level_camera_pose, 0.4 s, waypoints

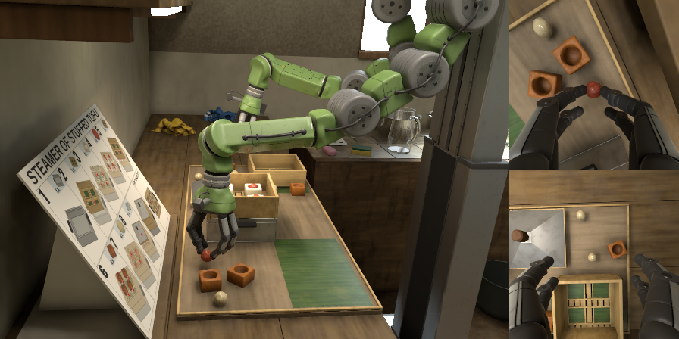R -34 427 1524, -29 96 -3, -11 0 99, 119, tips 18 -67 147, 18 67 147, -18 67 147, -18 -67 147. L -79 527 924, -6 99 -14, -92 0 39, 17, tips 18 15 146, 18 -18 148, -18 -24 147, -18 25 147. Base. Camera 1369, 1 34 94, 100 -4 0
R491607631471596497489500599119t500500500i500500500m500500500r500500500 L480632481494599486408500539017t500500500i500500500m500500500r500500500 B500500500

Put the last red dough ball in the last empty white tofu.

R492607631471596497489500599118t500501500 L485605504492599487414500552002t500490496i500517494
